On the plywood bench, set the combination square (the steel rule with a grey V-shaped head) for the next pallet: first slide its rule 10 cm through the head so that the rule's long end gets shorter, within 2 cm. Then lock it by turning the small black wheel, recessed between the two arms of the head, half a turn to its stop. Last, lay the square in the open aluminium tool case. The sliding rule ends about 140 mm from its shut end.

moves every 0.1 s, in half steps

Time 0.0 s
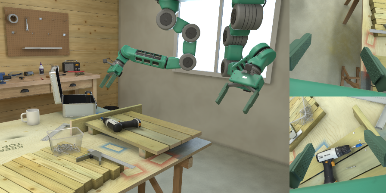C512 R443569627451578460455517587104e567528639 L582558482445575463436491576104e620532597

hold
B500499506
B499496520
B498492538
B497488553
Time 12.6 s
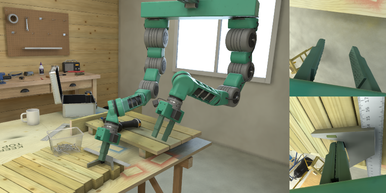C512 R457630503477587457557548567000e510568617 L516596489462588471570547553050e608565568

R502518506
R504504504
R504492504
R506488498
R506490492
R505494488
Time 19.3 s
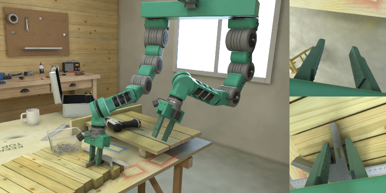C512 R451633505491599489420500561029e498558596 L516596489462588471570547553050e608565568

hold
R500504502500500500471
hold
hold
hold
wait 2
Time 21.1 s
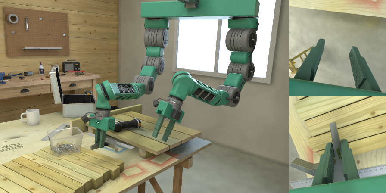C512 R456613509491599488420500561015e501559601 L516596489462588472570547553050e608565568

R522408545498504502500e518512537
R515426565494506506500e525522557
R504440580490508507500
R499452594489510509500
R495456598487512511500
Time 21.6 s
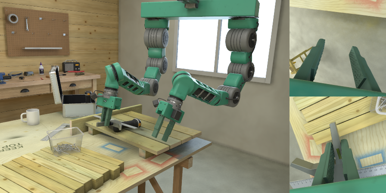C512 R458596528483597481425500566015e509565618 L516596489462588472570547553050e608565568

R495460594487510511500
R495462588487510511500
R496468570491508510500
R497478548494506506500
R497490524
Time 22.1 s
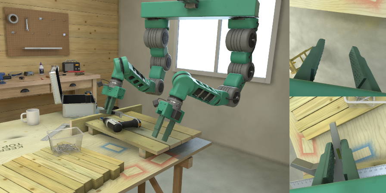C512 R457589546473593473429500571015e518567636 L516596489462588472570547553050e608565568

R500496508
R500498500500502500500
hold
hold
hold
B499497498
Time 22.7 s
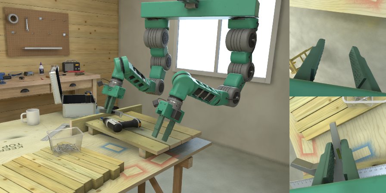C512 R457589546473593474430500571015e519568637 L516596489462588472570547553050e608565568

B497491495
B495483492
B493475488
B491468485
B489462482
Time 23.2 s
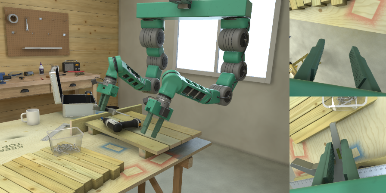C512 R447589559472593475433500574015e513568646 L503596499461588473572547550050e600565574

B487456479
B485451475
B483446473
B481442471
B480437469
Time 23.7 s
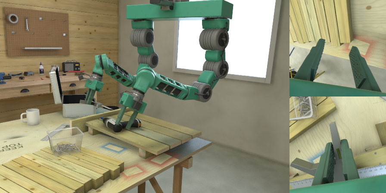C512 R423589591470593477440500580015e498568671 L474596527459588477577547543050e578565591

B479434467
B478432467
B478430466
B477428465
B477427464
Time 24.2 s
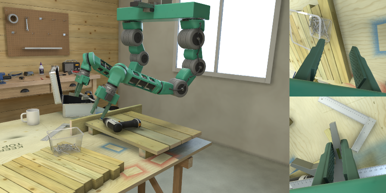C512 R396588638467593481450500587015e481568707 L439596568456588482582547534050e550565618

B477427464
B477429464
B478431466
B478432467
R501500502 B480435469
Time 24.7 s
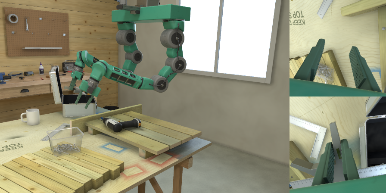C512 R376588688465593485462500592015e468568746 L409596613455588488585547523050e526565650

B481439470
B482443472
B484449474
B485453477
B487459479
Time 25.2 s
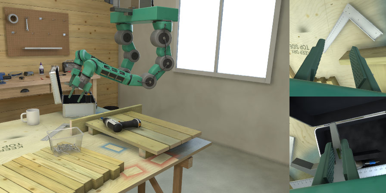C512 R364589728464593489470500596015e462568778 L391596650454588492587547515050e510565676

B490465483
B492472486
B494479490
B496486493
B498493496
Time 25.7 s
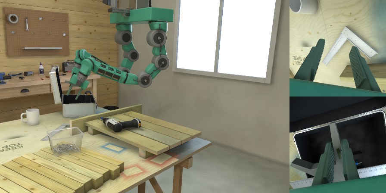C512 R361589745463593490474500597015e460568793 L384596666453588494587547512050e503565689

hold
hold
hold
hold
R496516488500502500500
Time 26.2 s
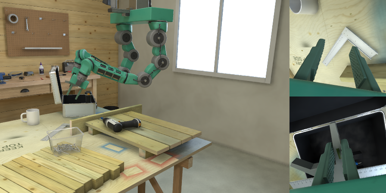C512 R361589744463593490475500597015e460568793 L384596666453588494587547511050e503565689

R495540476500504500500
R495574476500504500500
R495596482
R500612491499502498500
R500610496
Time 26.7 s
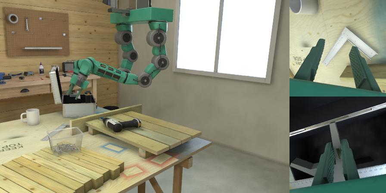C512 R360611740464593491478500597015e461570794 L384596666453588494587547511050e503565689

R500606500500500500500
R501598502
R501594502
R500584500
R500568500
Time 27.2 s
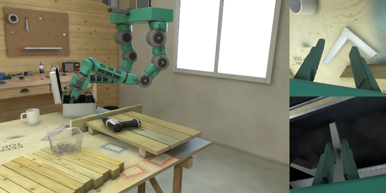C512 R359635740463593492477500597015e463572795 L384596666453588494587547511050e503565689

R501550502
R501534502
R501528502
R504524503
hold
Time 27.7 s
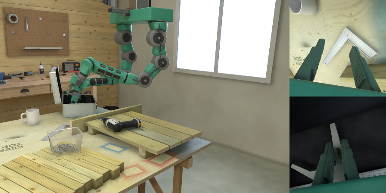C512 R359642740463593492477500597015e462573795 L384596666453588494587547511050e503565689

hold
R501504502500500500512
hold
hold
hold
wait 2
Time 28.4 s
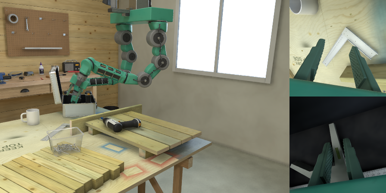C512 R359642740463593492477500597026e462573795 L384596666453588494587547511050e503565689

hold
R503506496
R503504496
R503490496
R502472499500500500534
R503450501
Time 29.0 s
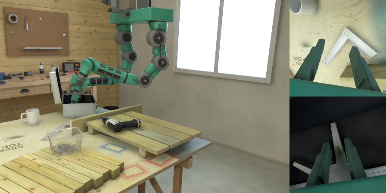C512 R360641740463593492477500597027e463573795 L384596666453588494587547511050e503565689

R506436504
R513420504
R520408504
R525400505
R529400508
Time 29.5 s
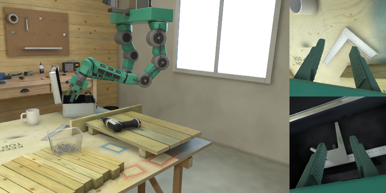C512 R364619741463592491477500597051e466570798 L384596666453588494587547511050e503565689

R534404510
R538406510
R541410511
R542414512
R534434510
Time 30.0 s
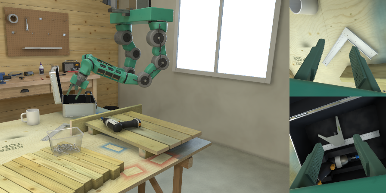C512 R373595744463592491477500597061e470567801 L384596666453588494587547511050e503565689

R523456506
R513478503
hold
hold
hold
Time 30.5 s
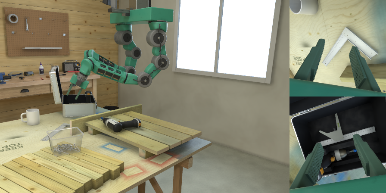C512 R377589744463593492477500597061e471566802 L384596666453588494587547511050e503565689

hold
hold
hold
hold
hold
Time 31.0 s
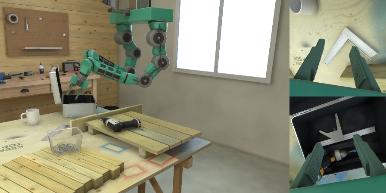C512 R377589744463593492477500597061e471566802 L384596666453588494587547511050e503565689

hold
hold
hold
hold
hold
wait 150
done
